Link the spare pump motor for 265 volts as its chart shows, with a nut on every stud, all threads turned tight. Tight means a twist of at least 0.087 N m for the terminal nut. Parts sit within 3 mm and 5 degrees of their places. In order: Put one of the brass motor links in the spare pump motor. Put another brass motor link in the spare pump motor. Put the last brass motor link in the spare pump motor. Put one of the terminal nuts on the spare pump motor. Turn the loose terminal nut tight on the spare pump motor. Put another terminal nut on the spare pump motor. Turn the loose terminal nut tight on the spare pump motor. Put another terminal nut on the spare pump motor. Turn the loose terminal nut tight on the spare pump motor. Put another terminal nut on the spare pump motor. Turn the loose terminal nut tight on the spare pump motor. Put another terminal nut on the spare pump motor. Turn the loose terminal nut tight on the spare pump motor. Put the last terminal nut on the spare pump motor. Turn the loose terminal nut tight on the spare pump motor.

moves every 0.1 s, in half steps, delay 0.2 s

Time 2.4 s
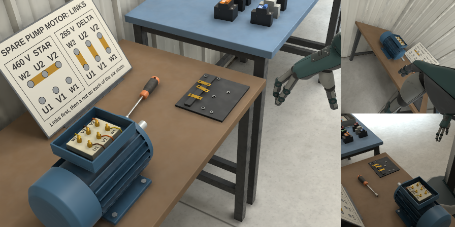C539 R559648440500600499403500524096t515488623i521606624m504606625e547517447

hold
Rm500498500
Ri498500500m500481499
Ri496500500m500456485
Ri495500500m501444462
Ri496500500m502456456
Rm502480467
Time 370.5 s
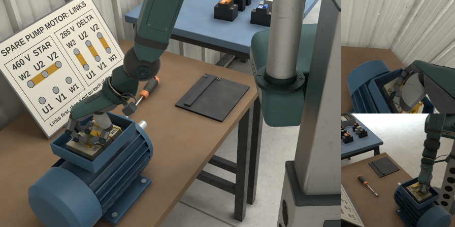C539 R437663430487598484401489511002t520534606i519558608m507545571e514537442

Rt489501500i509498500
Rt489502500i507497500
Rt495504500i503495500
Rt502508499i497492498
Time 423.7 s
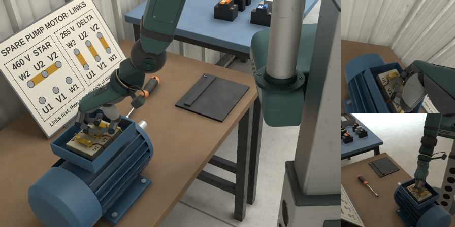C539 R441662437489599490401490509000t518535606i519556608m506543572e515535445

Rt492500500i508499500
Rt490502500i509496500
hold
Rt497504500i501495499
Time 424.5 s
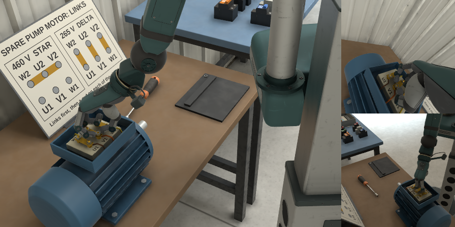C539 R441663437489599490401490509000t509537605i527555608m506543572e515535445

Rt506503498i497497498
Ri497497497
Rt506504497i497497497
Rt506504497i497497497
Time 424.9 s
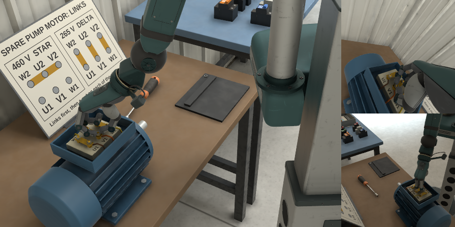C539 R441662437489599490401490509000t511536606i524554609m506543572e515535445

Ri497496498
Rt505504498
Ri499496498
Rt502499500i499501500
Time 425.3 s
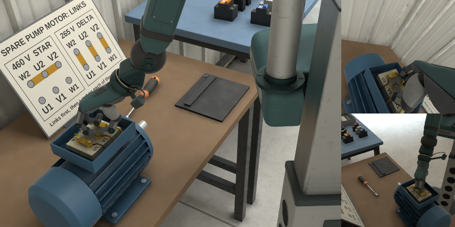C539 R441663437489599490401490509000t516536606i520556608m506543572e515535445

Rt502498499i499504499
Ri499505499
Rt498498500i502504500
Rt494500500i506501500
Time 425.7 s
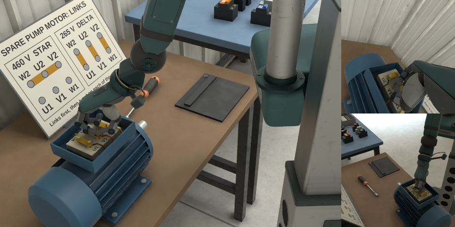C539 R441663437489599490401490509000t518535605i518557608m506543572e515535445

Rt490501500i509498500
R500500500t491502500i508496500
Rt495503500i503495500
Rt501505500i499494499
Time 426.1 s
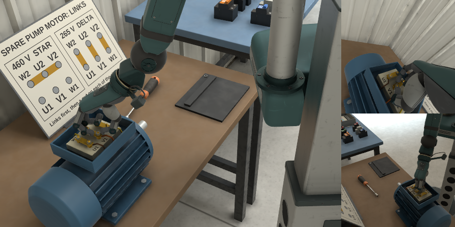C539 R441663437489599490401490509003t513533605i524560608m506543572e515535445

Rt505507499i496493498
Rt505505499i496494498
Rt505504499
Ri497497498
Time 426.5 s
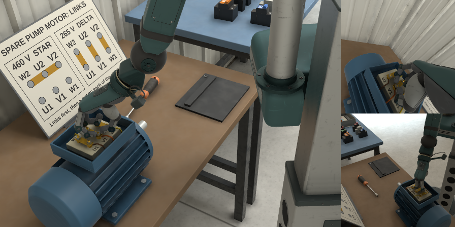C539 R441663437489599490401490509000t510537605i526553607m506543572e515535445

Rt506504498i497497498
Ri497497498
Rt506504497i496497497
Rt506504497
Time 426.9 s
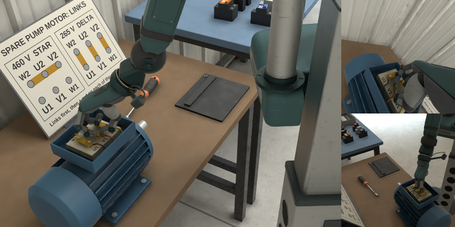C539 R441663437489599490401490509000t511536606i524554609m506543572e515535445

Ri497496498
Rt505504497
Rt502500500i499500500
Rt502499499i499503499
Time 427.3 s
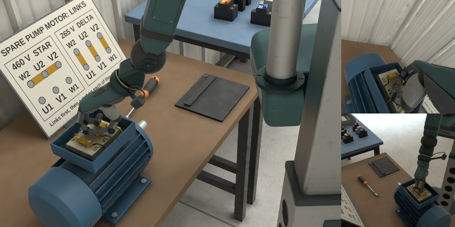C539 R441663437489599490401490509000t516535606i520556608m506543572e515535445

Rt501498499i499505499
Rt500498499i501504500
Rt496499500i505502500
Rt492501500i508499500
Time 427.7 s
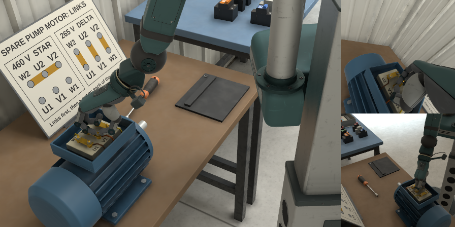C539 R441663437489599490401490509001t519534605i518558608m506543572e515535445

Rt490502500i508497500
Rt493502500i505496500
Rt498504500i500494500
Rt503506500i497493499
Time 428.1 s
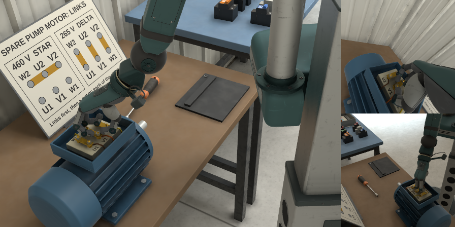C539 R441663437489599490401490509002t512534605i526559608m506543572e515535445

Rt505507499i496493498
Rt505504499
Ri497497498
Rt506503498
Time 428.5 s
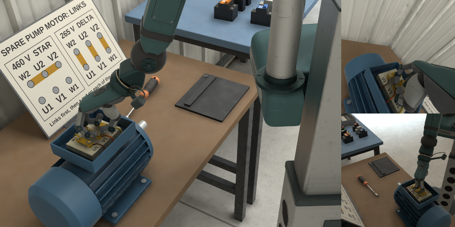C539 R441663437489599490401490509000t510537606i526553608m506543572e515535445

Ri496497498
Rt506504497
Rt506504497i497497497
Rt506504497i497497497
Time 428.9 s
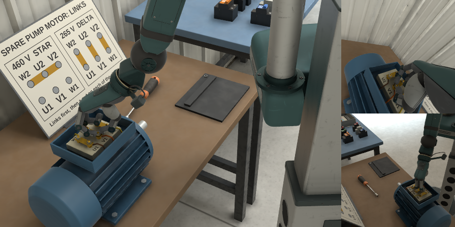C539 R441663437489599490401490509000t512536606i524554609m506543572e515535445

hold
Ri499496498
Rt502499500i499501500
Rt502498500i499504500
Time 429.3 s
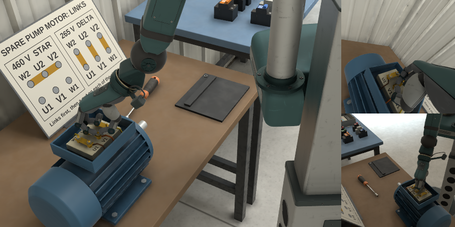C539 R441663437489599490401490509000t517535605i519556608m506543572e515535445

Rt501497500i500505500
Rt497498500i503503500
Rt493500500i507500500
Rt490502500i509497500
